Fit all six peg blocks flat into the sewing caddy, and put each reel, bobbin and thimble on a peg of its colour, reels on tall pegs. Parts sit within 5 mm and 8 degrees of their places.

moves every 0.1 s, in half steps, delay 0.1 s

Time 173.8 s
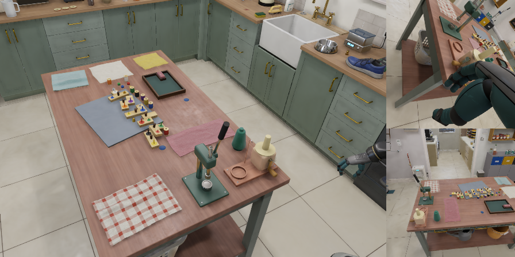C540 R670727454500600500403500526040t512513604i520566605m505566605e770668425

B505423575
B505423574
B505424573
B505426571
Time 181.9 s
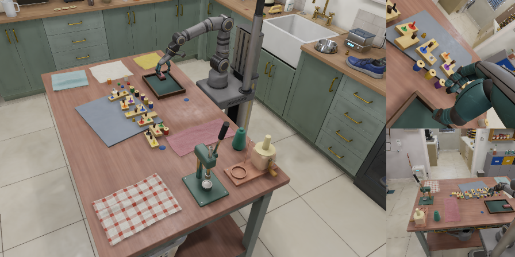C540 R466727643500600500413500451040t512513604i520566605m505566605e556668696

hold
hold
hold
R497502488t501501500i500499500m500499500
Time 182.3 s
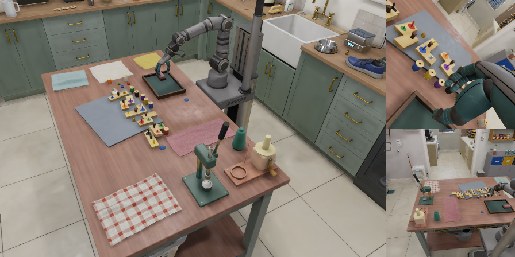C540 R466727643500600500413500451040t512513604i520566605m505566605e555668696

R496506474t501505500i500495500m500495500
R495510450498502501500
R493514431497504503500t500505500i500495500m500495500
R492520408496506506500t500504500i500496500m500496500
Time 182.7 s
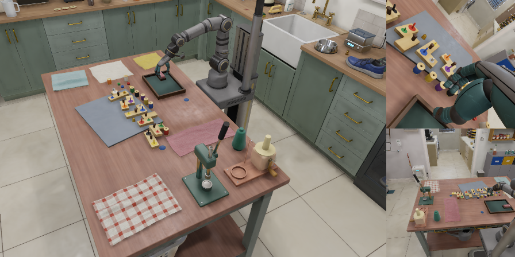C540 R466728639500600500413500451033t513516604i520562605m505562605e553668694

R490522392496508506500t500503500
R490526383494510507500t500503500
R490526383495510509500t500501500
R490526383493510509500t500501500i500499500m500499500
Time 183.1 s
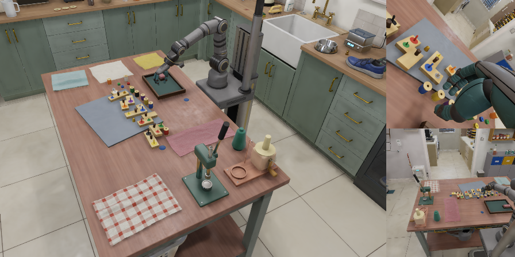C540 R464732620496600498411496455026t513520604i520558605m505558605e545669686

R490524383493510509500t500506499i499497499m500497499
R490524381493510509500t500501500i500499500m500499500
R490524383493510509500t500499500i500501500
R489524384493510509500m500501501
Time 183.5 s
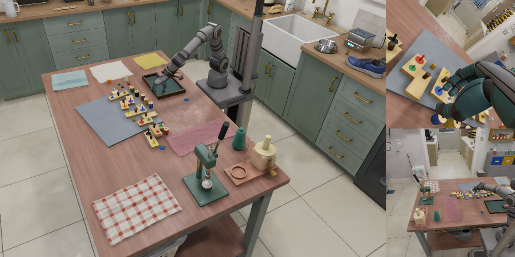C540 R463737598491599495408490461020t513523604i520556605m505557605e536673674

R489524384493510509500
R489526384495510509500
R490526387494508507500
R489530401494508507500
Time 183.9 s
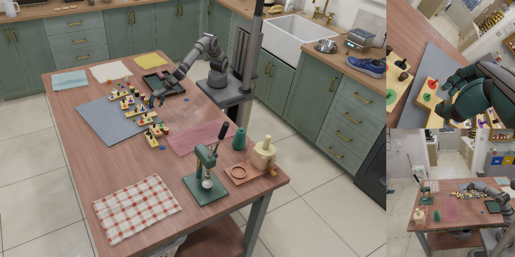C540 R461741576485599492407483468024t513521604i520558605m505558606e531684657

R490534420
R494534448
R496530476
R498518494498500501500
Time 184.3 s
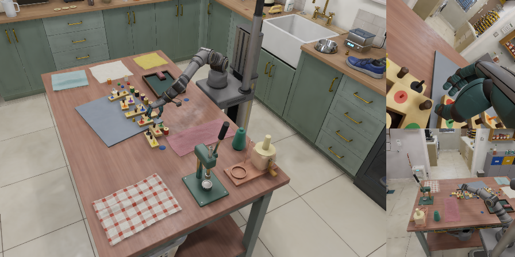C540 R460747560482598491406480471024t513521604i520558605m505558606e527698644

hold
hold
hold
hold
hold
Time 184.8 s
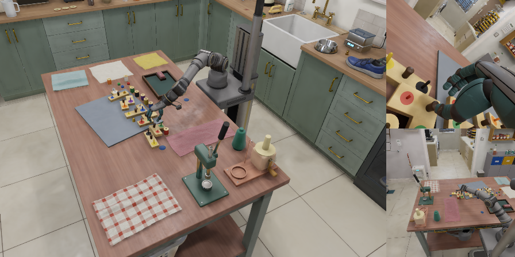C540 R460750559482598490406480472024t513521604i520558605m505558606e527700643

R499498503
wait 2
R499500503
R499506503
R502510504
R502512504
R501512502
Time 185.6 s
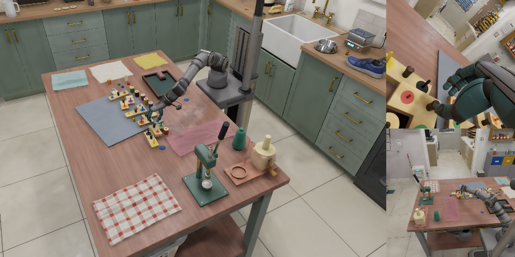C540 R460751559482598490406480472024t513521604i520558605m505558606e527700643

R498512501
R498512501
R499512503
R499512503
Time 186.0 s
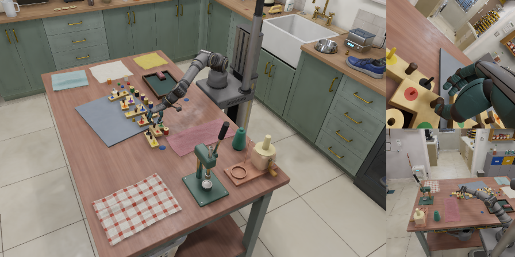C540 R460753559482598490406480472024t513521604i520558605m505558606e528700643

R499512503
R499512503
R499512503
R500508500
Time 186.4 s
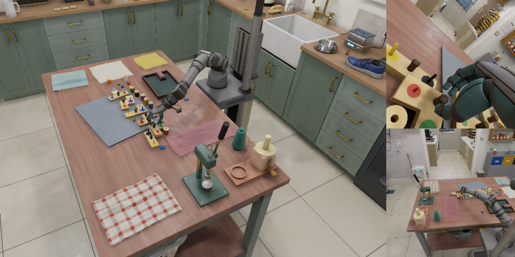C540 R460756559482598491406480472024t513521604i520558605m505558606e528701643

R500504500
hold
hold
hold
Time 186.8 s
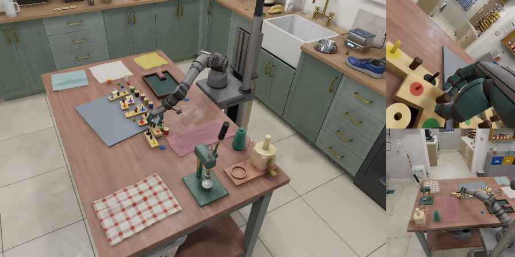C540 R460757559482598490406480472024t513521604i520558605m505558606e528701642

R499500503t500503500i500498500m500496499
R499502503t500504500i500496500m500494499
Rt500504500m500495500
R499502503t500504500i500496500m500496500
Ri500496500m500496500
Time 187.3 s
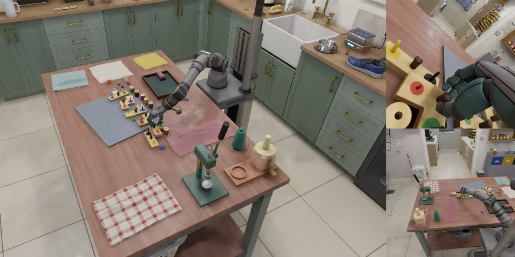C540 R460758559482598490406480472016t513524604i520555605m505552605e528701642

Rt500503500i500496500
Rt499503500i500496500
Rt500502500i500499500
Rt500507498i499498499m500497499
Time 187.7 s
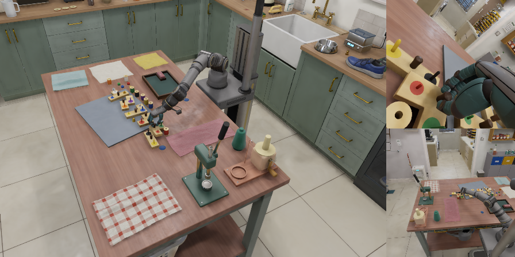C540 R460758559482598490406480472010t513527604i520550605m505549605e528701642

Rt501510497i499496499m500495498
hold
R498496501t501510497i499494498m500494498
R498492501t501510497
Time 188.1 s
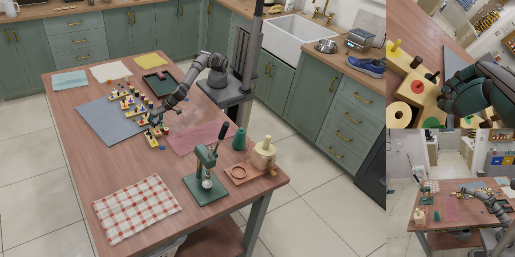C540 R460758559482598490406480472008t513529604i520550605m505548605e528701642

R499484503t501511497i499494498
R499472503
R501462502t501512496m500494497
R501456502
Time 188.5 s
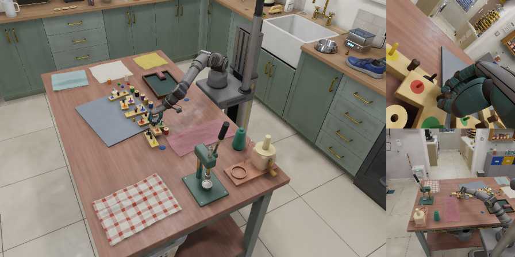C540 R460755559482598490406480472007t513529604i520550605m505548605e528700643

R499458503i499494498
R497464503
R497474503t500512496
R499486503i499493498m499493497
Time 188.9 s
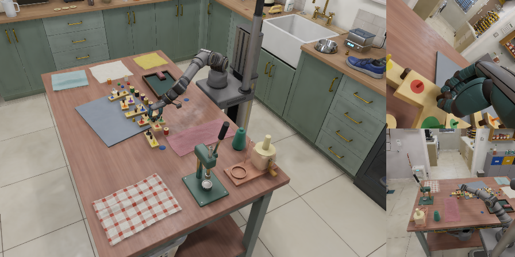C540 R460748559482598490406480472007t514529604i520550605m506548605e528699644

hold
Rt501513495
R498498501t501514495
Ri498493497
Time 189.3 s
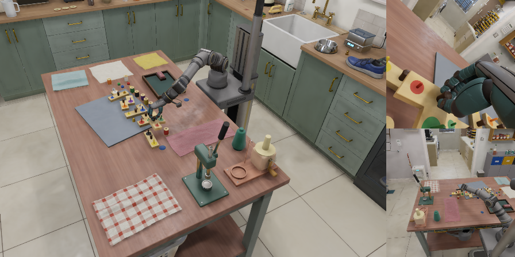C540 R460747559482598490406480472006t513529604i521549605m505547605e528699644

hold
R500498504
R498498512
R495498524
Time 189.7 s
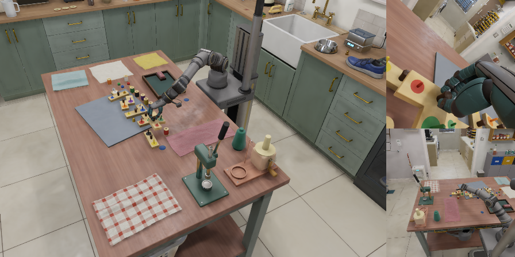C540 R460747560482598490406480472006t513530604i520550605m505547605e528699644

R492498544
R489496563
R486496586501502497500
R482498603
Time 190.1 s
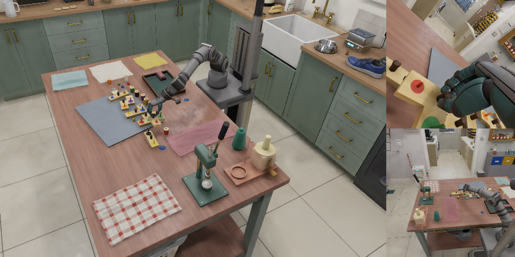C540 R458746568482598490406480472006t513530604i520550605m505547605e529692648

R477498618502502495500
R478496624502500495500
R477496628501500493500
R477498628502500495500
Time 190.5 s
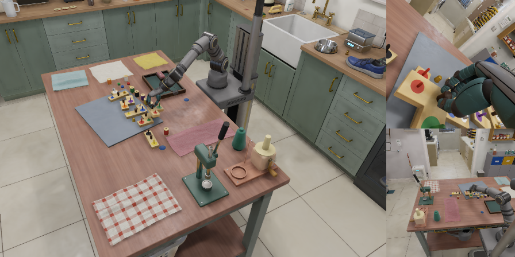C540 R454746589484598491406482472006t513530604i520550605m505547605e531681660

R476498629502502495500
R476498629504502494500
R476498629
R477498628502500495500
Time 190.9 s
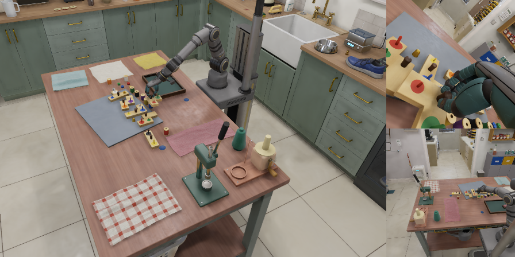C540 R450746613487599493405486472006t513530604i520550605m505547605e534674673

R477498628501500493500
R477496628501500493500
R477496628504502494500
R477498627504500494500
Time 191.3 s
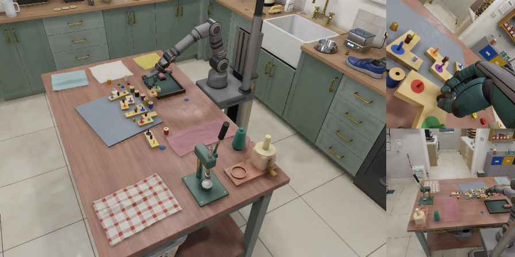C540 R446746636491599493404489472006t513530604i520550605m505547605e537671683

R477498627504500494500
R475498627502500495500
R477498628502500495500
R477498628502500495500
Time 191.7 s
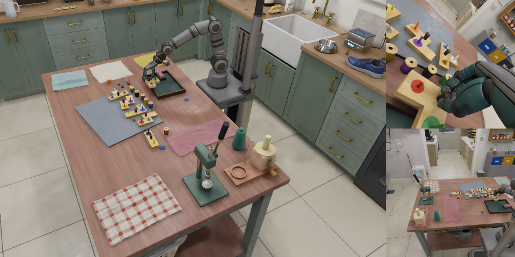C540 R442745660494600495404493473006t513530604i520550605m505547605e539670689

R477500622502500495500
R479506612
R484516591501500497500
R488526570
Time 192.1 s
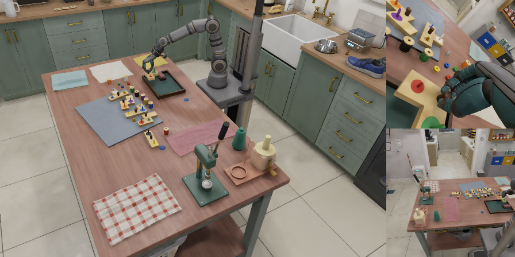C540 R438746682497600496404496473006t513530604i520550605m505547605e537670693

R491532541
R495530519502500499500
R500520504
hold
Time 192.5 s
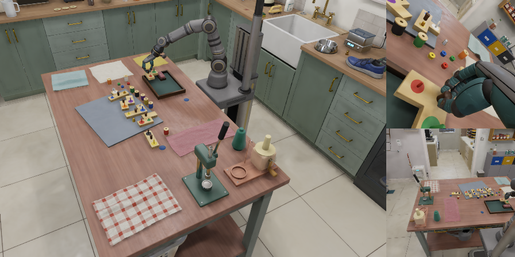C540 R437751689498600496404497473006t513530604i520550605m505547605e533671695

hold
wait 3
R499500498
R498500496
hold
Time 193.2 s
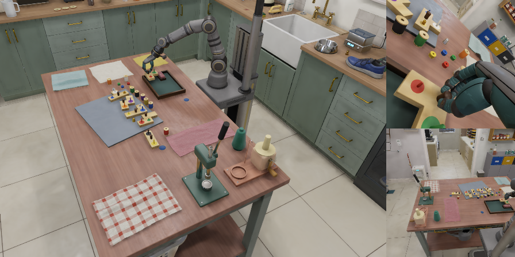C540 R437752689497600496404497473006t513530604i520550605m505547605e532672695

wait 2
R500500500
R500504500502498499500
R500506500504496498500
R500508500
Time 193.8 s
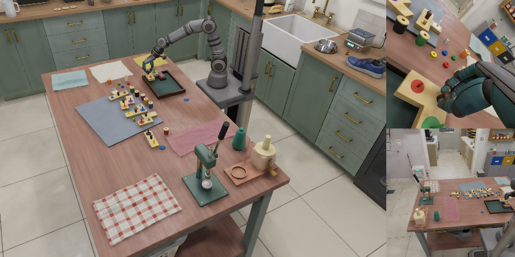C540 R437752689498600497404497472006t513530604i520550605m505547605e532672695

R500508500t500513495i498492497
R500510500
R498512501
R498512501
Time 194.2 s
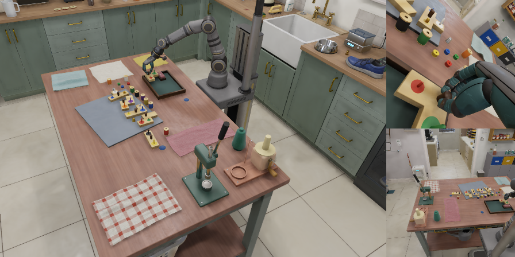C540 R437754689498600498404498471006t513530604i520550605m505547605e532672695

R498512501
R498512501500502500500
R497512503
R497514503500504500500
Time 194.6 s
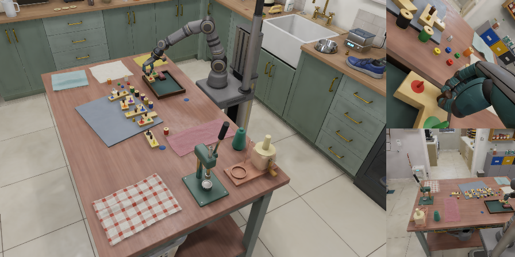C540 R436756689498600498404498472006t513530603i520550605m505547605e530672696

R497512503
R499508503t499511496i498490496m500493496
hold
R498500501
hold
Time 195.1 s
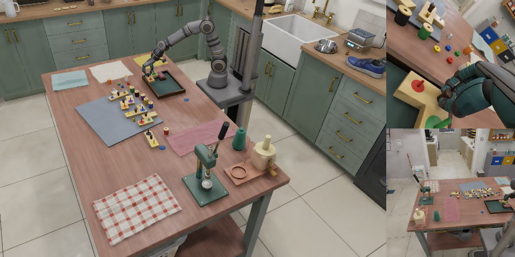C540 R436757689498600498404498473005t513531603i520551605m505546604e529673696

hold
R500500500
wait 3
R500496500
R497494499
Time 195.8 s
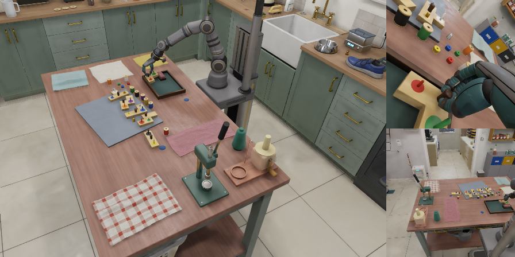C540 R436757690498600498404498473005t513531603i520551605m505546604e530673696

hold
R495498498
R497502499
R497506499
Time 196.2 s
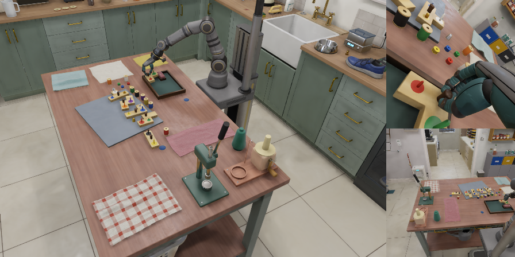C540 R436757689498600498404498473005t513530603i520551605m505546604e530673695

R500506500
R500506500
hold
R501506502
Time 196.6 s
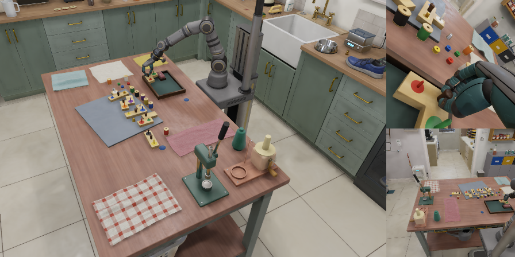C540 R436757689498600498404498473005t513530603i520551605m505546604e529673696

hold
Rm500495498
R498500501
hold
hold
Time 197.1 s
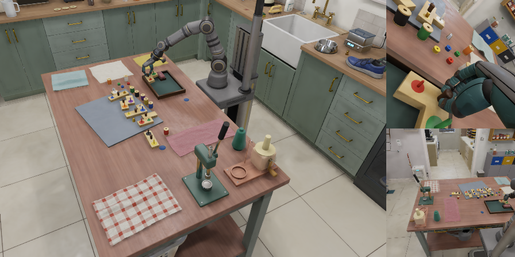C540 R436757689498600498404498473005t513531603i520551605m504546604e529673696

R500500500
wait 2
R500496500
R500492500
R500486500
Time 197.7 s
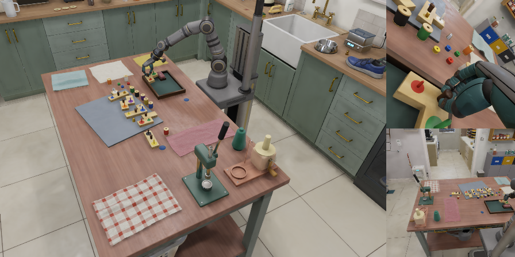C540 R436757689498600498404498473005t513530603i520551605m504546604e529673696

R497482499
R497478499
R498478501
R500480500
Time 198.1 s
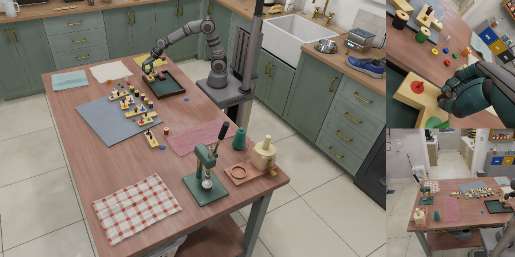C540 R436754689498600498404498473005t512530603i520550605m504546604e530672695

R500486500
R500492500
hold
Rt501511496i498489496
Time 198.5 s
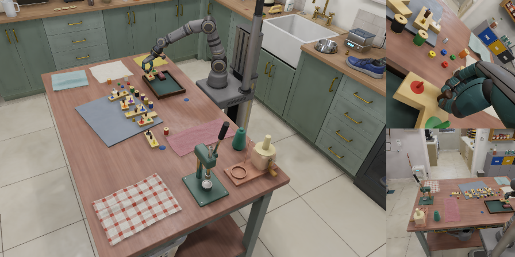C540 R436751689498600498404498473005t512530603i520550605m504546604e532672695

hold
hold
R500500500498498501500
R500502500497498503500
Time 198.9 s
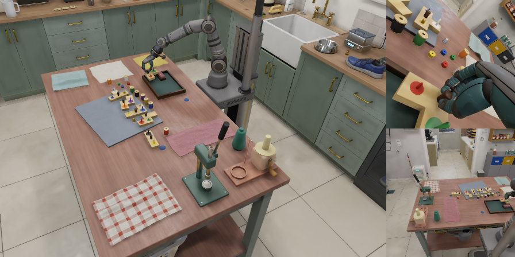C540 R436751689498600498404498473005t512529604i520549605m504546604e532672695

R502504499494500507500
R503506501495500509500
R502504499494500511500
R501504502496500510500t502513496i498491497
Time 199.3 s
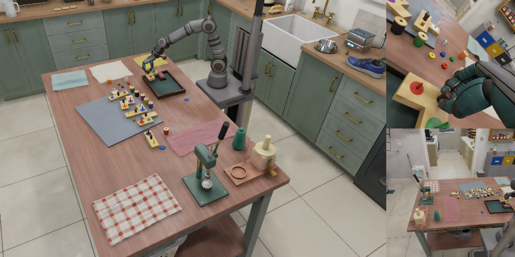C540 R436752689494600495404493473005t512529604i520549605m504546604e532672696

R500504500493500509500
R503506501493500509500
R503506501
R501506502
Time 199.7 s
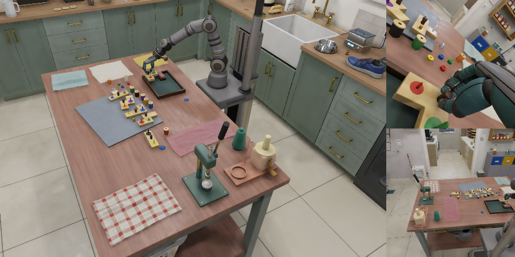C540 R436753689487599491405485473005t513530604i520550605m504546604e533671697

R499508498
R499510498
R500512500
R499512503
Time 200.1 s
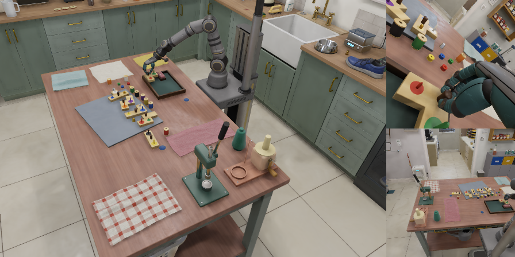C540 R436755689487599491405485473005t513530604i520550605m504546604e533671697

R497512503500502500500
R497512503
R497512503500504500500
R496512502
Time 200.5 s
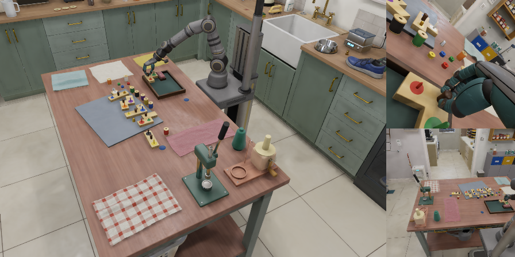C540 R436757690487599491405485474005t513530604i520550605m504546604e532672698

R498508501i498490496
R498504501
hold
hold
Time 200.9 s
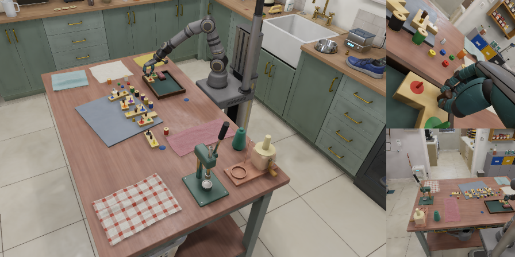C540 R436758690487599491404485475005t513530604i521549605m504546604e531672698

R498500501t501506498i498495498m500498499
R500498500t500501500i499500500m500500501
Rt500499500i500501500m500501500
Rt500499500i500501500m500502500
Rt500498500i500502500m500502500
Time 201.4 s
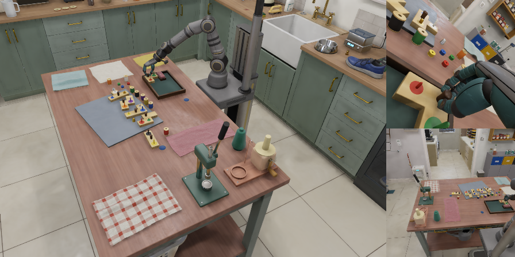C540 R436758690487599491404485475008t513528604i521551605m504547605e531672698

R497496499t500497500i500502500m500503500
R497486499t500493500i500507500m500510500
R498474496t500494500i500505500
R498456484t500496500m501507500
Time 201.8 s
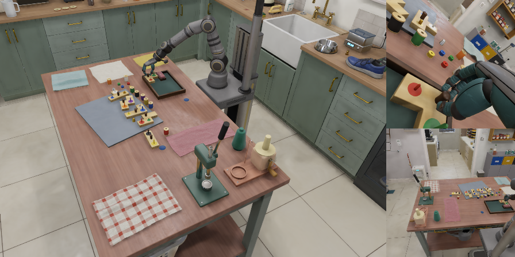C540 R436757690487599491404485475018t513524604i521556605m504553605e531672698

R496446465500498500500
R494454429502490499500
R492474397504484498500
R489490375505480496500
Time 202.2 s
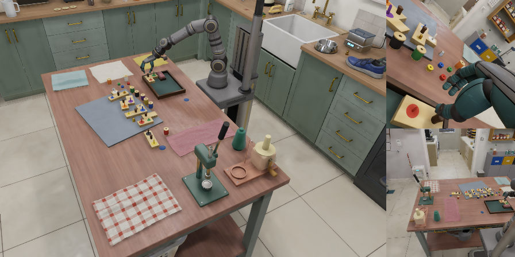C540 R435748681487599491405485472024t513521604i521558605m505558605e535671695

R487496369505478496500
R489498368505476496500
R489498370505476496500
R489498370505476496500
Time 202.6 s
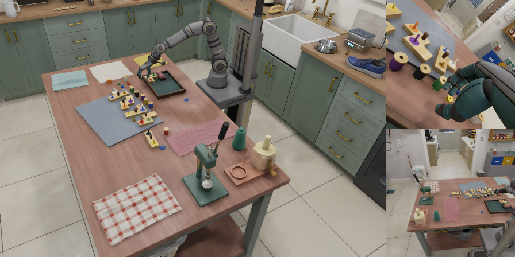C540 R434748657491599493410489458024t513521604i521558605m505558605e531672691

R489498368505476496500
R488498371505476496500
R489498370505476496500
R488498371505476496500
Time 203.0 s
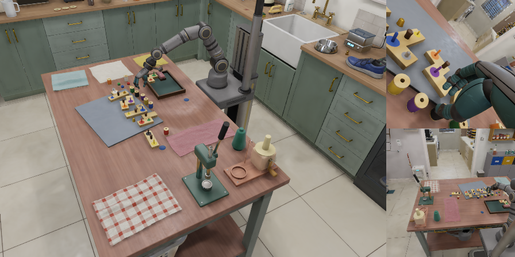C540 R432747633495600496417493444024t513521604i521558605m505558605e524676683

R489498370505476496500
R489498370505478496500
R491498374505478496500
R491504385503482497500
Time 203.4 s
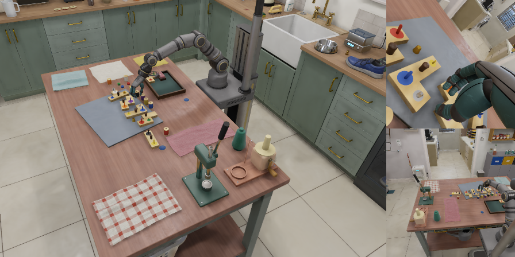C540 R430747609499600499426498433024t513521604i521558605m505558605e515685672

R490512402501486497500
R493520436
R496524465
R498516490
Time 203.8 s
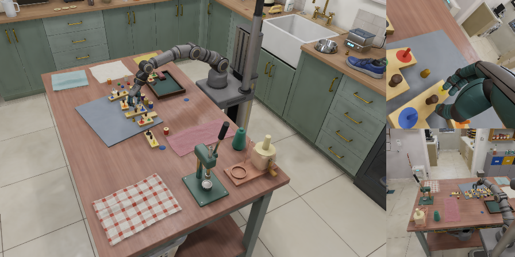C540 R429750593501600501432501427024t513521604i521558605m505558605e508699661

R497508499
hold
hold
hold
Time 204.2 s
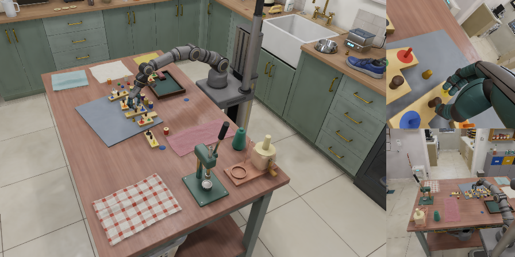C540 R429752592500600500432500427024t513521604i521558605m505558605e507700660

hold
hold
R501498502
hold
hold
R499498503
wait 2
